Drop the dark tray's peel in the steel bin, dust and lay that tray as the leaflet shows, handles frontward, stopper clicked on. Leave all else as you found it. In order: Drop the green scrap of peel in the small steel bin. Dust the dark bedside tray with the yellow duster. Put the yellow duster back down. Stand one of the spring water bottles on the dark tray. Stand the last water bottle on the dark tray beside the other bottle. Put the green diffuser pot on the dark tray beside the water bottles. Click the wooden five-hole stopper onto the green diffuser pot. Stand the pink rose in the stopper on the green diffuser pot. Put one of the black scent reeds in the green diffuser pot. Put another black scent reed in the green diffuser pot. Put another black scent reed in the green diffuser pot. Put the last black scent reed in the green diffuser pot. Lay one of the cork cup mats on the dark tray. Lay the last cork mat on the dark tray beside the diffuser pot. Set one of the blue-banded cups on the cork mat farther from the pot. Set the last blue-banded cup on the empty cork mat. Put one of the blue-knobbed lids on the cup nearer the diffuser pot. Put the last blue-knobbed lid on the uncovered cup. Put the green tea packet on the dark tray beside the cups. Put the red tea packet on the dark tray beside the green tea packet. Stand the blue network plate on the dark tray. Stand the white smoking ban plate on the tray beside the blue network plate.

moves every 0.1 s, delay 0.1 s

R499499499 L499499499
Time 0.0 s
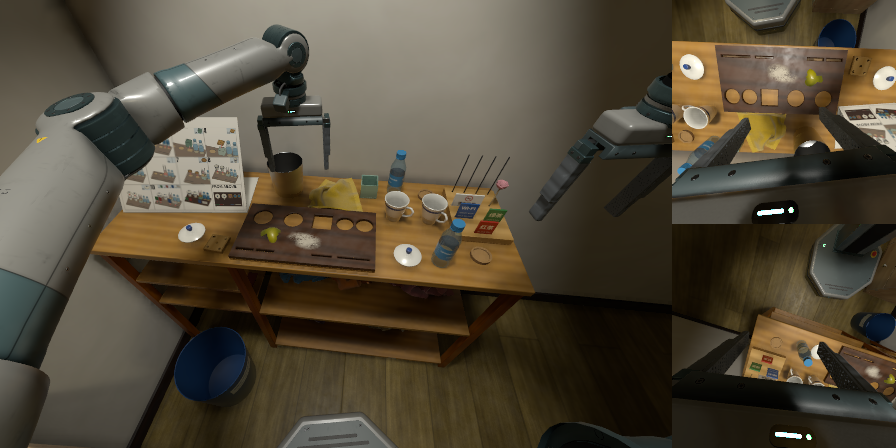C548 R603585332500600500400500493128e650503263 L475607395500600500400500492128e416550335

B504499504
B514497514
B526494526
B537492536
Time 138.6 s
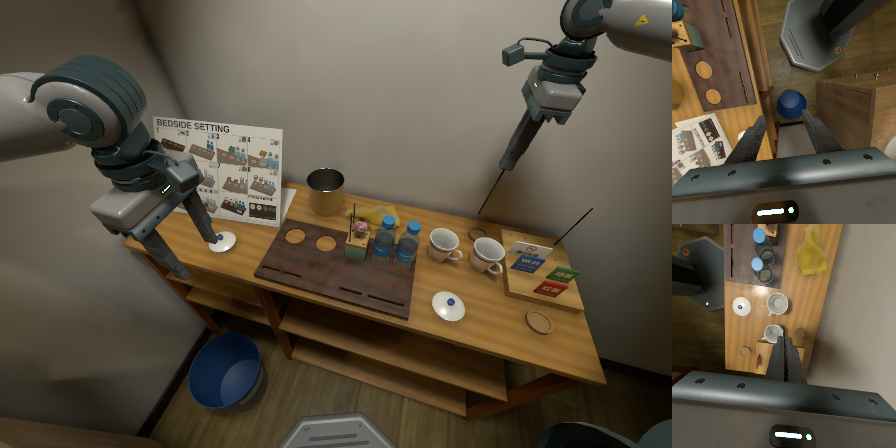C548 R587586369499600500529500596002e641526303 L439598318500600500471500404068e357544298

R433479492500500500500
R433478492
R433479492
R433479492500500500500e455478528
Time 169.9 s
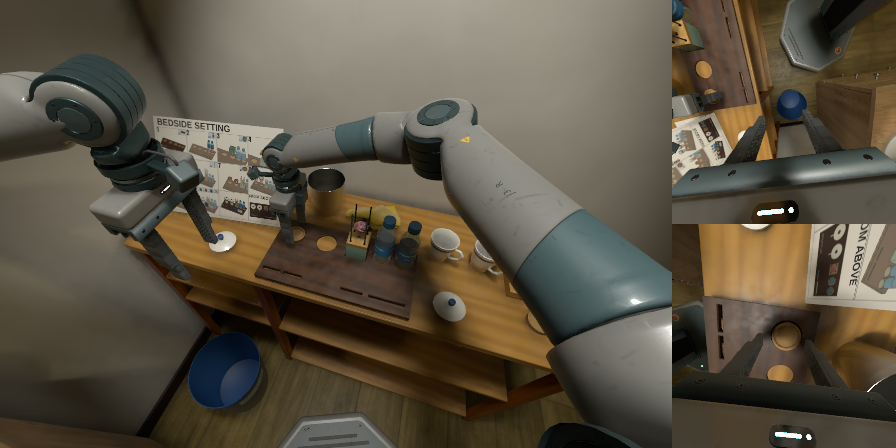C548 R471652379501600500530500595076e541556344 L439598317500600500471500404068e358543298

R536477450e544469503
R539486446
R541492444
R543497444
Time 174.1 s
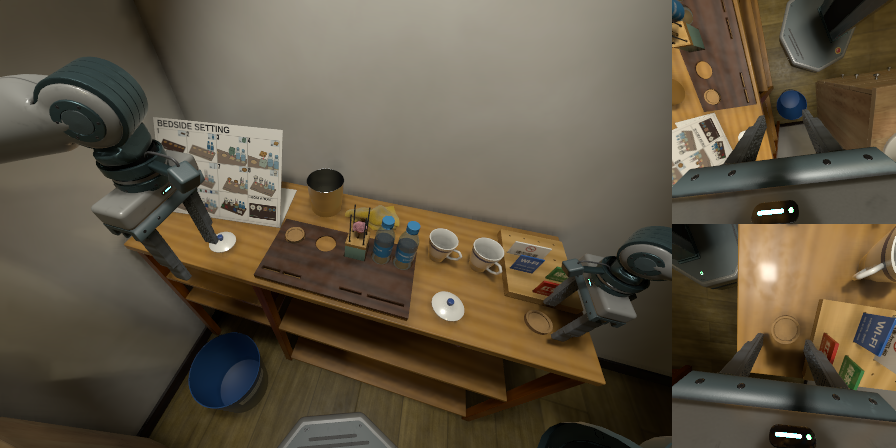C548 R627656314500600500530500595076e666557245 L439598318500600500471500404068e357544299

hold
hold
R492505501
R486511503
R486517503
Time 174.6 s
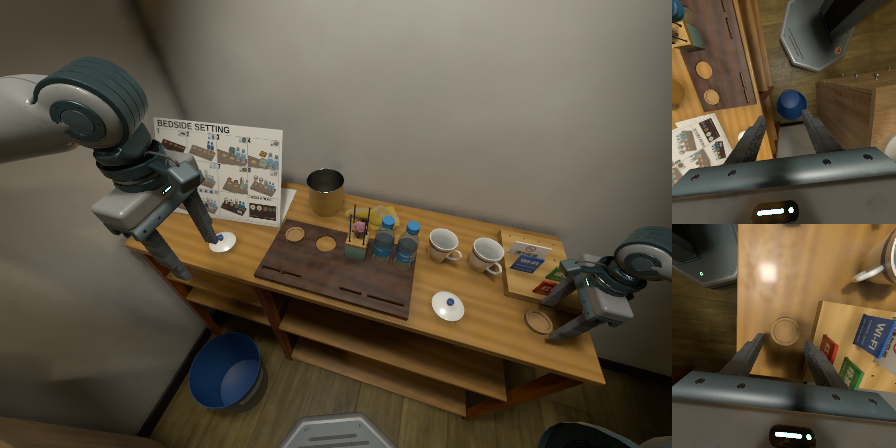C548 R626657315500600500530500595076e666557246 L439598318500600500471500404068e357544299

R492518502500499500500
R497513500
hold
hold
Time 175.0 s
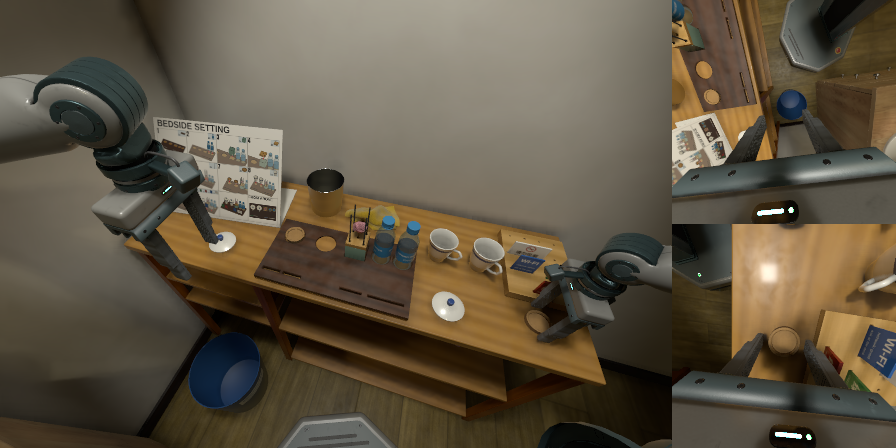C548 R623663315500600500529500596076e665557251 L439598318500600500471500404068e357544299

hold
R499499499
hold
R499499499500500499478
hold
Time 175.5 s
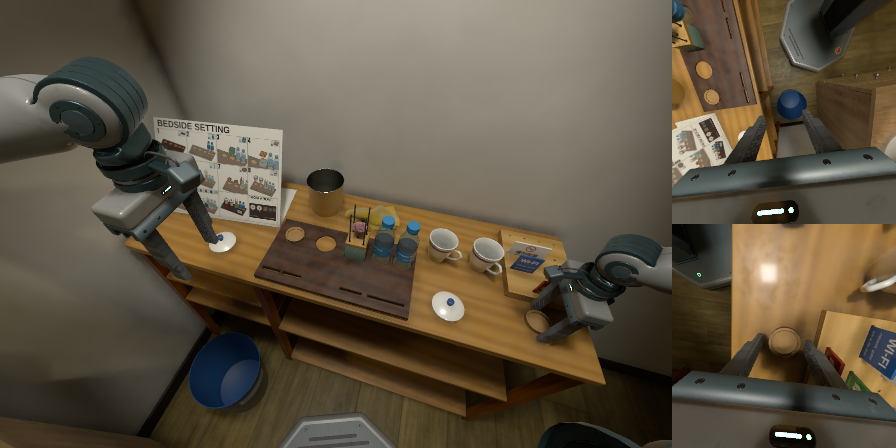C548 R623663316500600500529500596076e665557252 L439598318500600500471500404068e357544299

hold
hold
R498493500
R495483500500500500497
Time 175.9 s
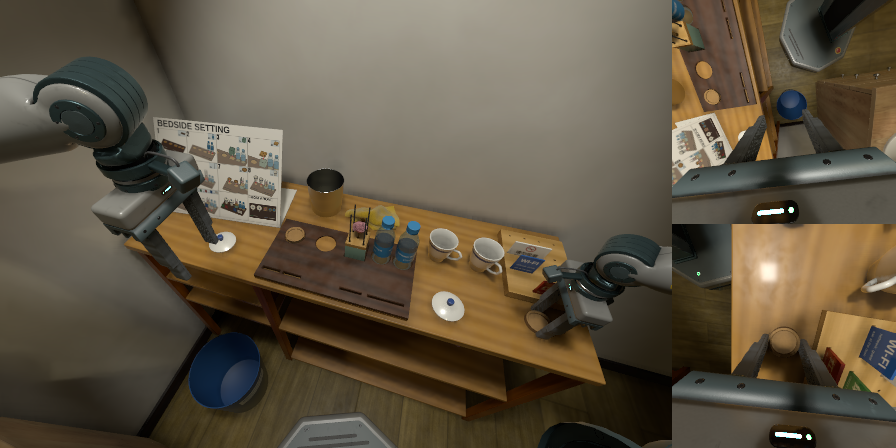C548 R623663315500600500529500596057e665557252 L439598318500600500471500404068e357544299

R483474502500500500497
R466468505500500500497
R450469508
R440473510
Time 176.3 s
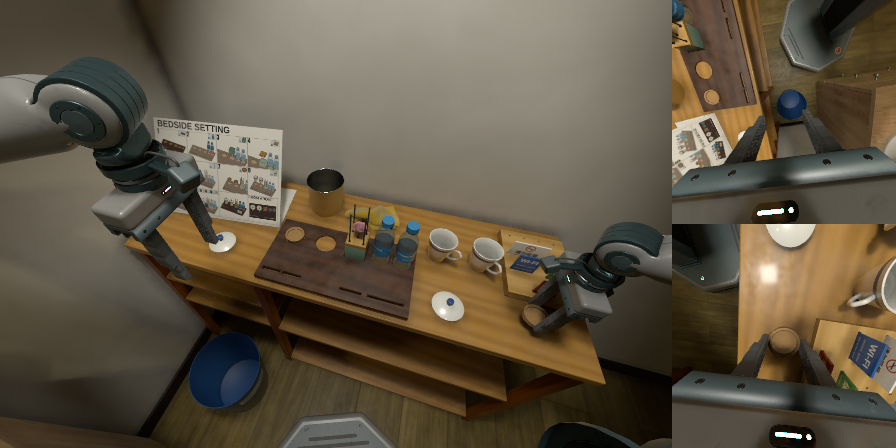C548 R616655317500600500529500596057e665557253 L439598318500600500471500404068e357544299

R435479511
R432483511500500501497
R431486511500500501497e477492571
R431487511500500501497e470491573
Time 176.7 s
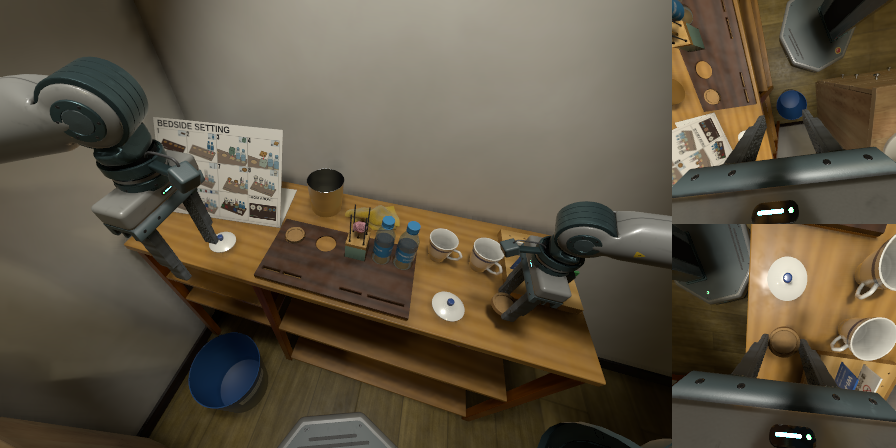C548 R595648321500600500529500596057e661555270 L439598318500600500471500404068e357544299

R431487511500500500497e465488575
R431487511500500500497
R431488511500500501497
R431488511500500501497
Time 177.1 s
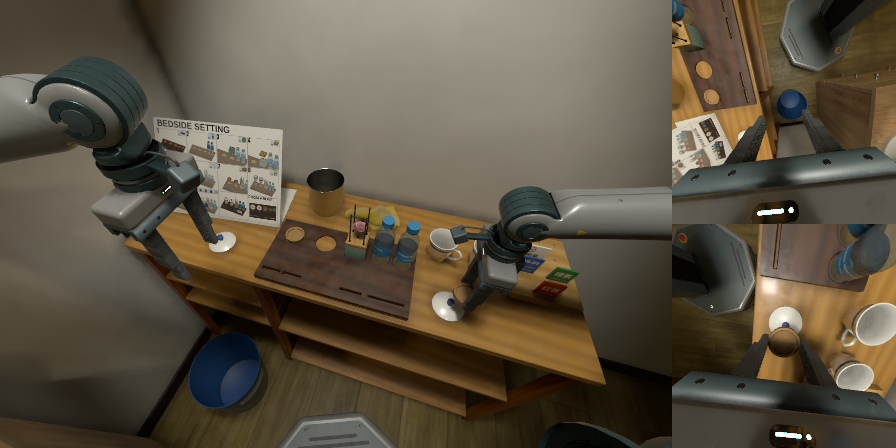C548 R573644325501600500529500596057e650552295 L439598318500600500471500404068e357544299

R431489511500500501497e444493564
R431488511500500501497e440493560
R431488511e438491555
R431488511
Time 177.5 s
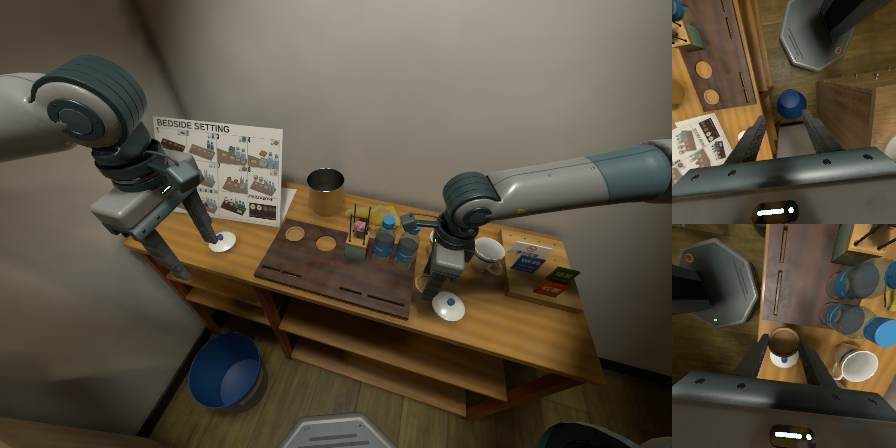C548 R550640329500600500529500596057e633549316 L439598318500600500471500404068e357544298

R432488512
R432489512
R433490515e435497534
R433491518e433496530
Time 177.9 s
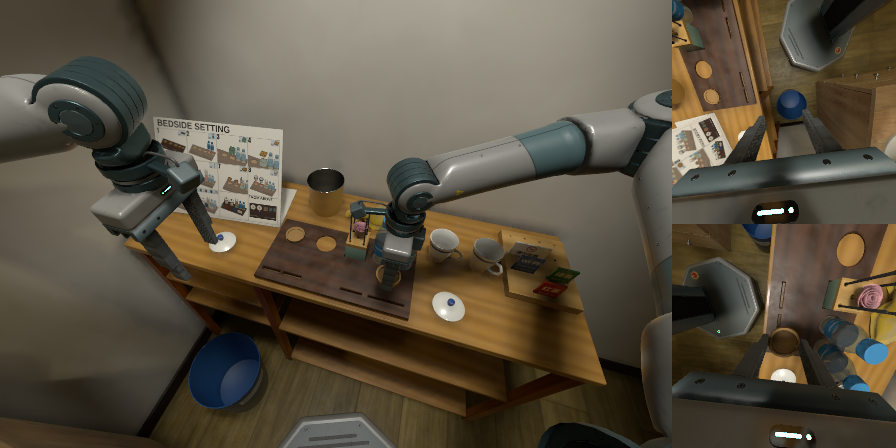C548 R527637333500600500529500596057e611547332 L439598318500600500471500404068e357544298

R436493525e438497524
R439496532e441501520
R447502540e449505515
R456506549
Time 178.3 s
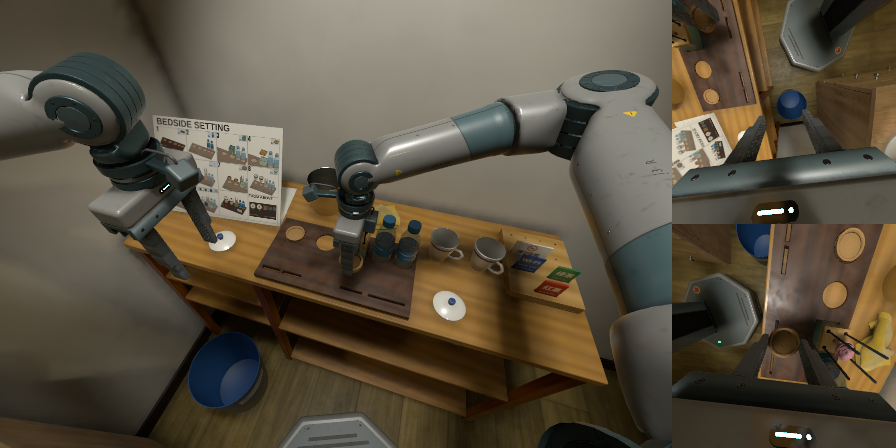C548 R506634342500600499529501596057e590545341 L439597318500600500471500404068e358543298

R467514556
R478519560
R486527559
R491537553
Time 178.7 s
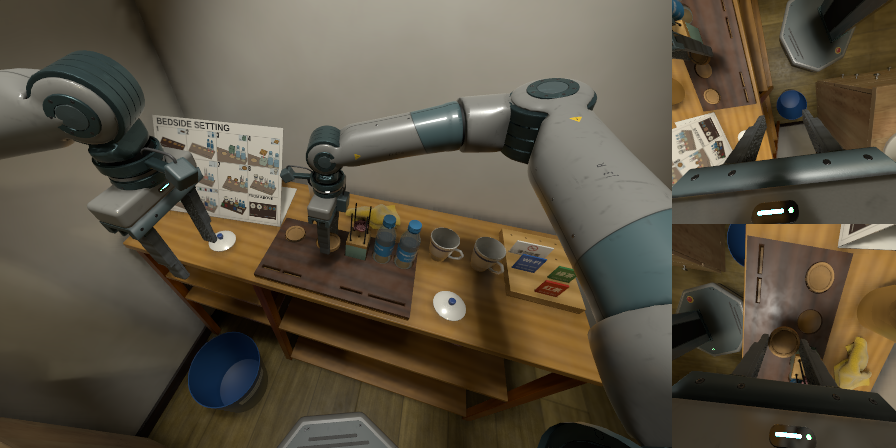C548 R495638358500600499529501596057e576549344 L439597318500600500471500404068e358543298

R495541541
R498539526
R500530513
hold
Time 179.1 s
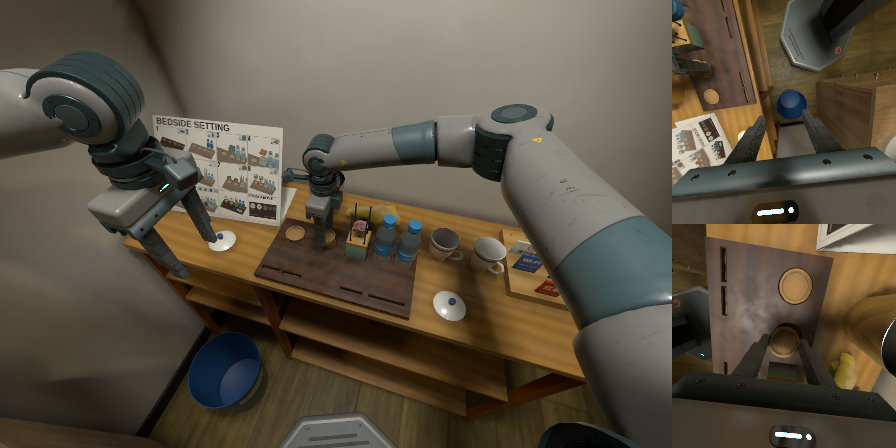C548 R492651373500600499529501596057e569558345 L439597317500600500471500404068e358543298

hold
hold
R502500499
hold
hold
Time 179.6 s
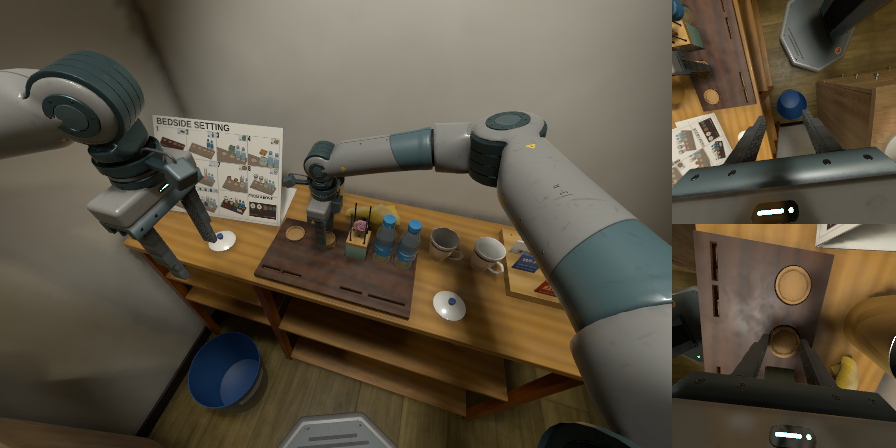C548 R492654374500600500529500596057e568561345 L439597318500600500471500404068e358543298

hold
R502499499
R503500499
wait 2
R502499499
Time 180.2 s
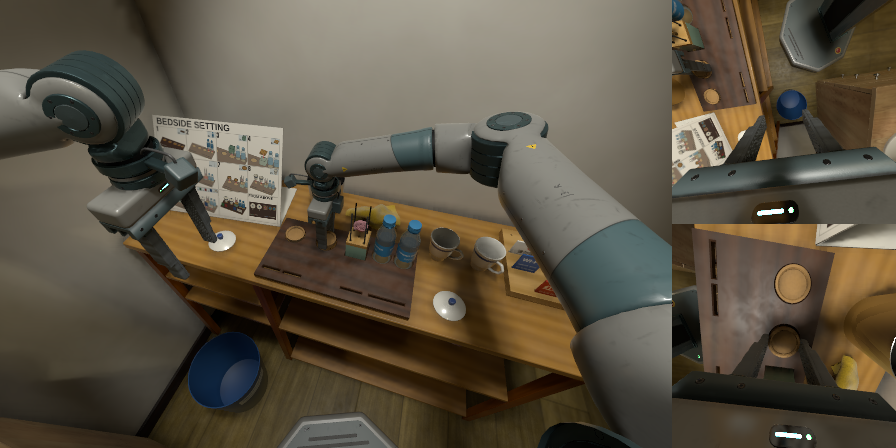C548 R492655374500600500529500596057e568561345 L439597318500600500471500404068e358543298

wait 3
R501500499
R500503499
R500505499
R500506499
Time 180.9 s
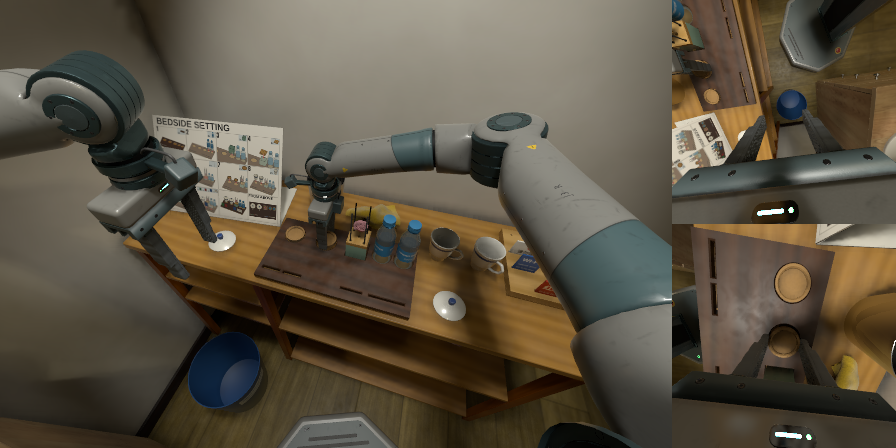C548 R493655374500600500529500596057e569561345 L439597318500600500471500404068e358543298

R501506499
R501506499
R501505499
hold
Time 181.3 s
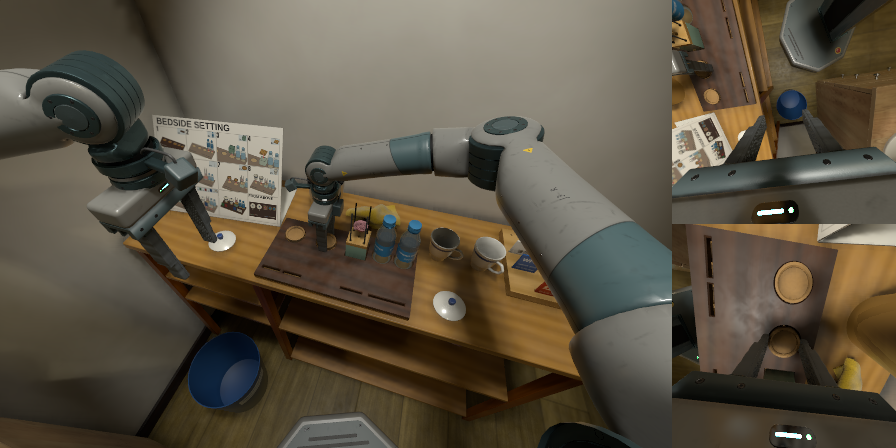C548 R493657374500600500529500596057e568563345 L439597318500600500471500404068e358543298

hold
R501500499500500500511
hold
hold
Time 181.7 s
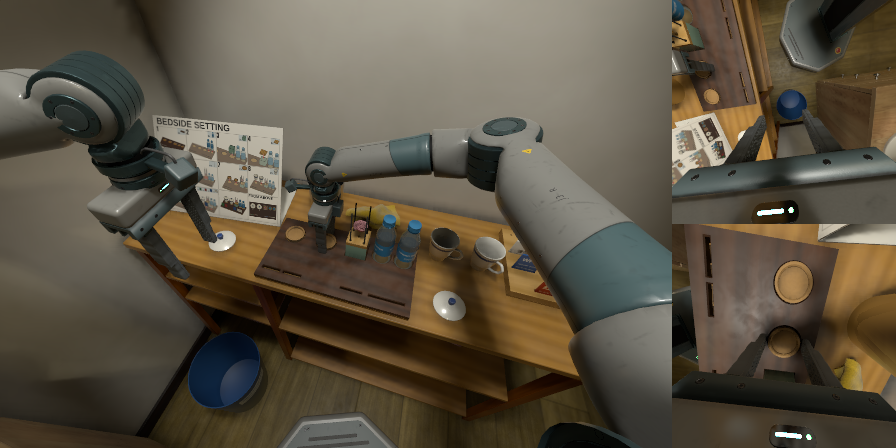C548 R493658374500600500529500596068e568563345 L439597318500600500471500404068e358543298

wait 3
R501488499500500500526
R502475499
R505457498e510473500
R510446496e514465500
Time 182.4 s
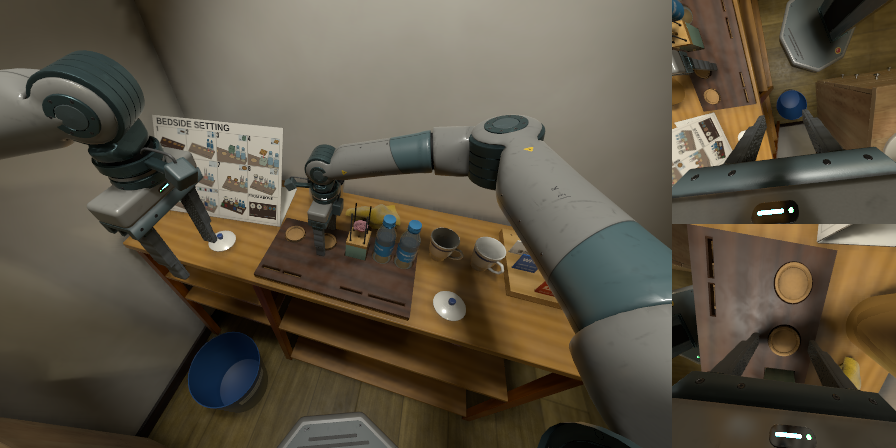C548 R493657374500600500529500596091e568562345 L439597318500600500471500404068e358543298

R519439493
R528440490
R539445488
R548452485
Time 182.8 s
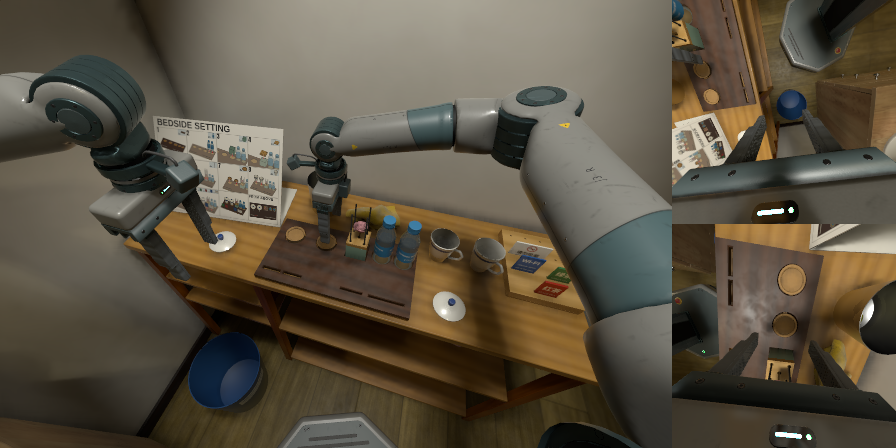C548 R498638373500600501529499596094e576550345 L439598317500600500471500404068e358543298

R556461483
R561469482
R565475482
R566479484e559488473
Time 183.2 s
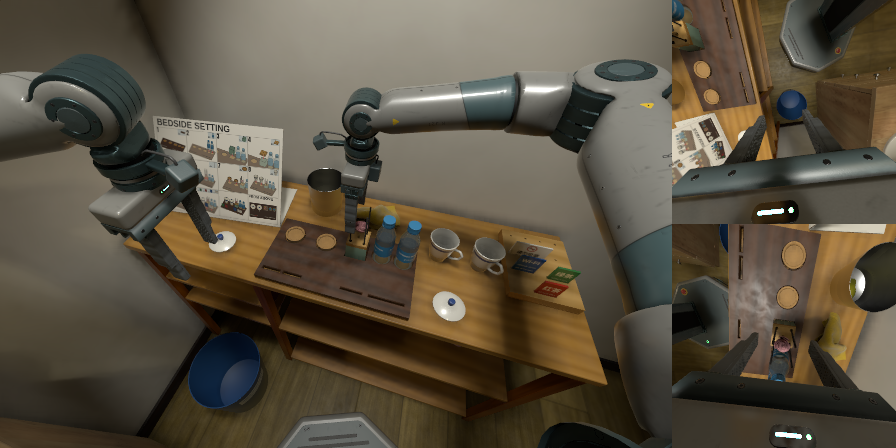C548 R514623368500600501529499596094e594541339 L439598318500600500471500404068e358543298

R567481487e558491470
R568484489e555493468
R569486492e552495466
R569488495
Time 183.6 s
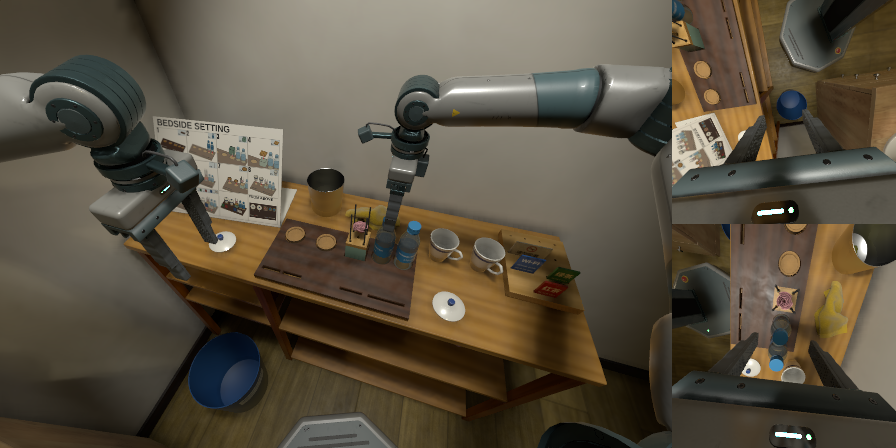C548 R536617364499600501529500596094e614538330 L439598318500600500471500404068e357544298

R569492499
R569498501
R565512502
R557527502
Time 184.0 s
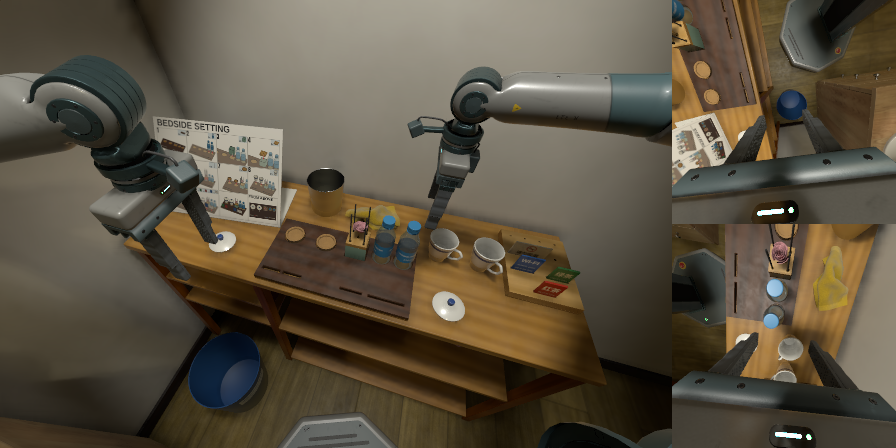C548 R559614363499600500529500596094e631538317 L439598318500600500471500404068e357544298

R544543502
R530552501e511522491
R517550500
R508540499
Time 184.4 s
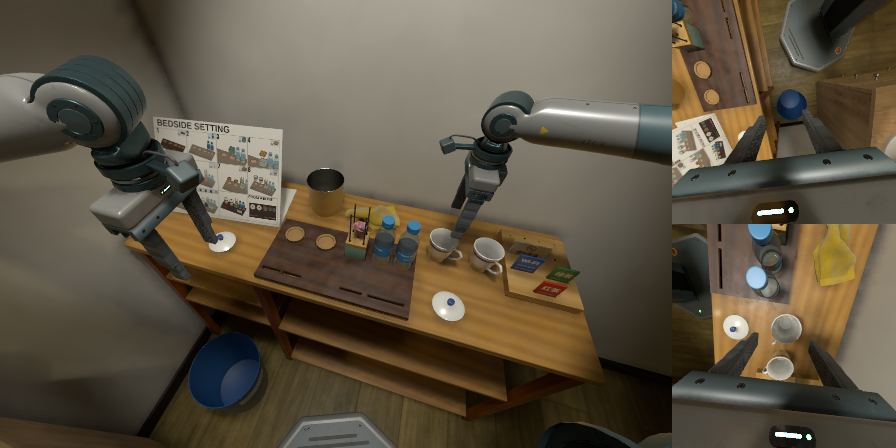C548 R575627364499600500529500596094e639546309 L439598318500600500471500404068e357544298

R503524499
R500511499
hold
hold
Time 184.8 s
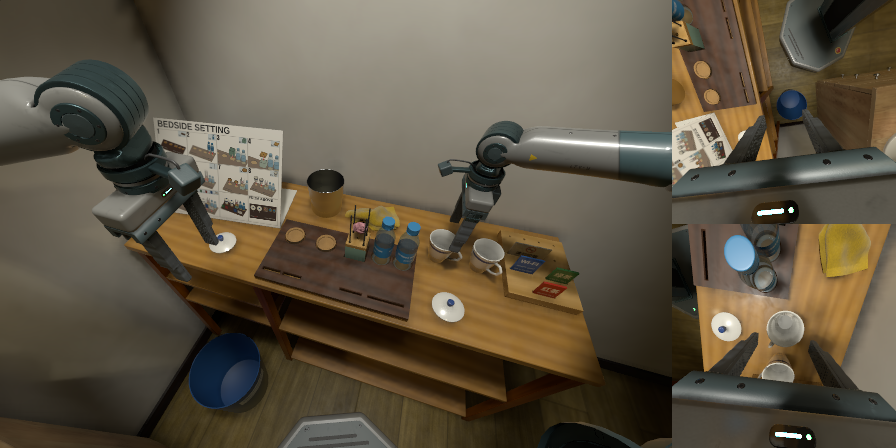C548 R578638364500600500529500596094e640550309 L439599318500600500471500404068e357544298

hold
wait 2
R498499499
hold
hold
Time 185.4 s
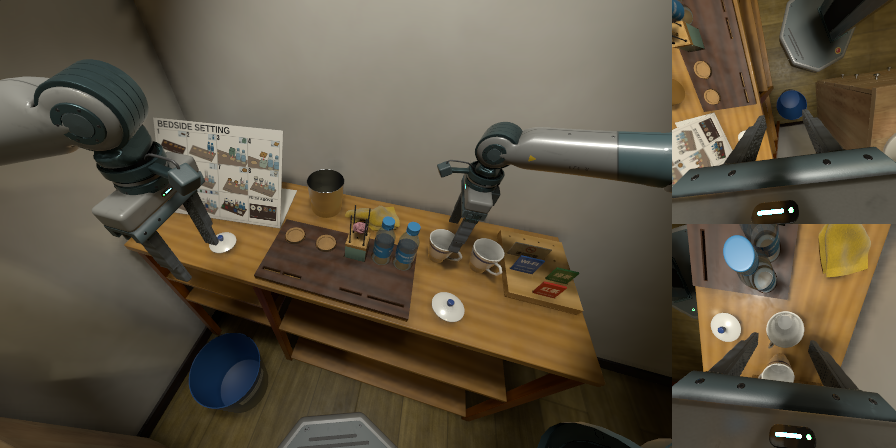C548 R577638364500600500529500596094e639550309 L439599318500600500471500404068e357544298

hold
hold
R494503501
R488508503
R487518503
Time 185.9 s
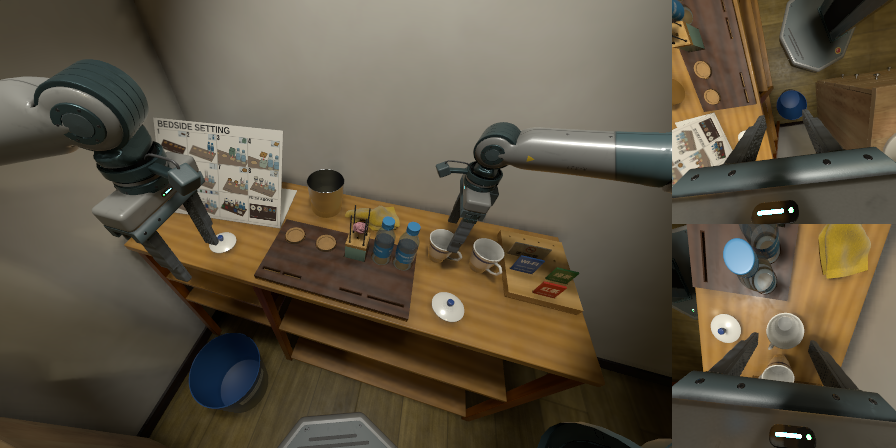C548 R576639365500600500529500596094e639551310 L439599318500600500471500404068e357544298

R491526502
R496527500
R499523499
R499514499
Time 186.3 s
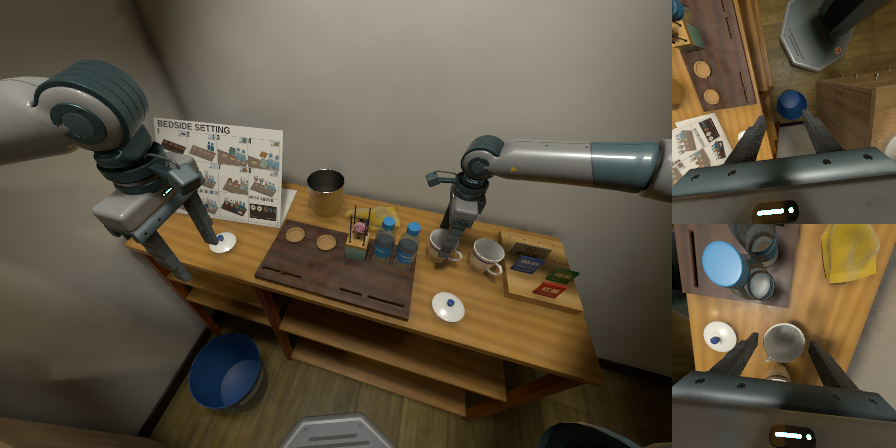C548 R573647365500600500529500596094e636554313 L439599318500600500471500404068e357544298

hold
hold
hold
hold
R500498499500500500478
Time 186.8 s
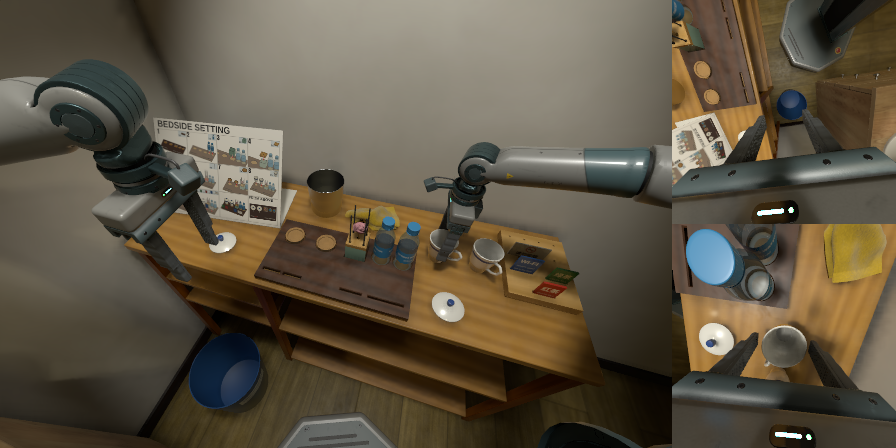C548 R573650365500600500529500596094e636556314 L439599318500600500471500404068e357544298

hold
hold
R500499499
R499493500
R497482502500500500497
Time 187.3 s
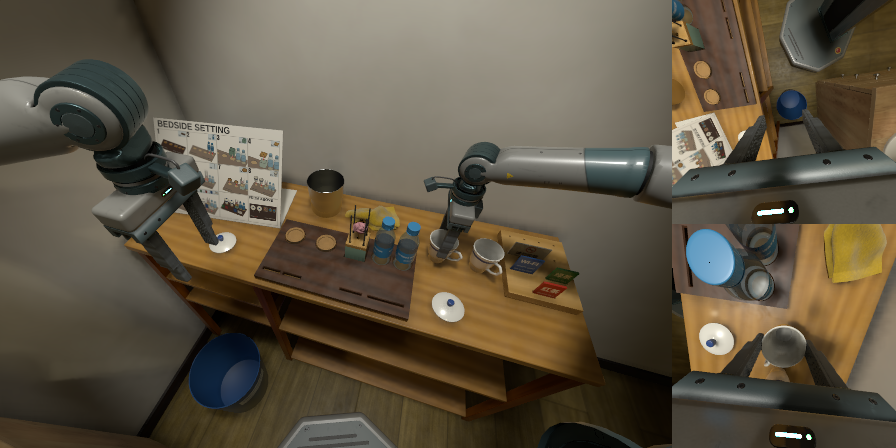C548 R573650365500600500529500596075e636556314 L439599318500600500471500404068e357544298

R488471510500503500500e490486510 Le500501500
R475465521500508500500e478482521
R463465531500513500500
R454470539500516499500
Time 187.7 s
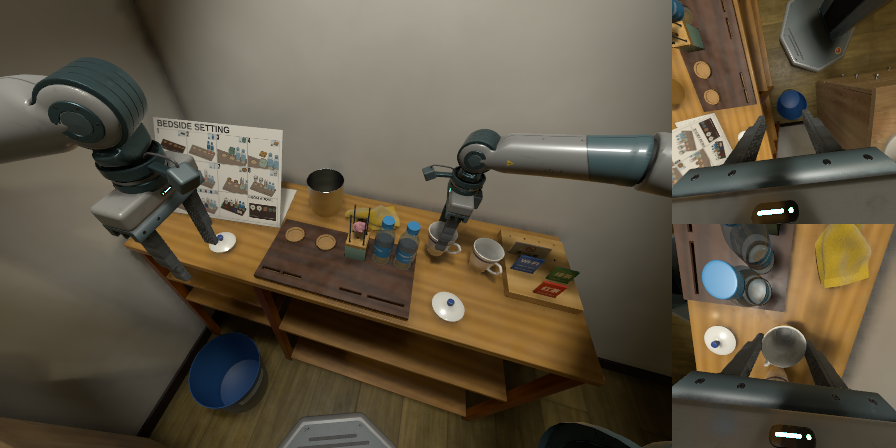C548 R570642368500600500532500595075e633552316 L439598318500600500471500404068e357543298

R450476543500518499500
R447481544501518500500
R445484542501519500500
R442486538501519500500
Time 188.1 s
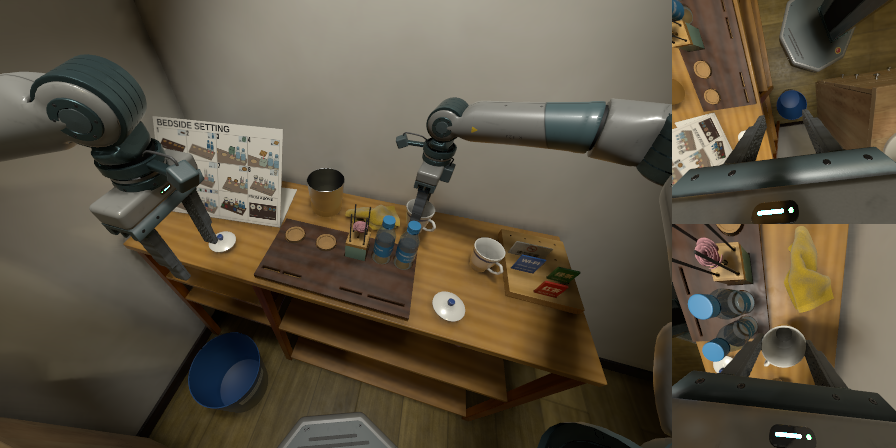C548 R555633382500600499550501586075e618548328 L439598318500600500471500404068e357543298

R439488531501519500500
R435489524501518500500
R432491516501518500500e435496523
R430493507501519500500 Le502504502
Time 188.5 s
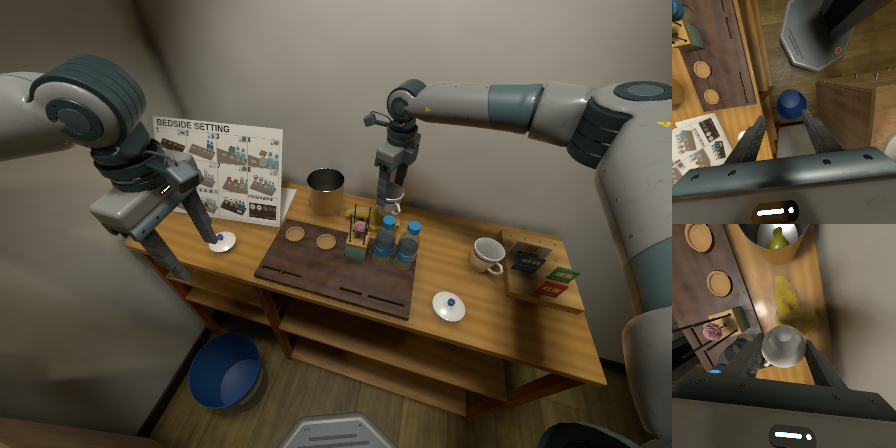C548 R535629394500600499568500573075e597547338 L439598317500600500471500404068e357543298

R430494499501519500500
R430495491501519500500
R431497485501518500500
R432498480501518500500
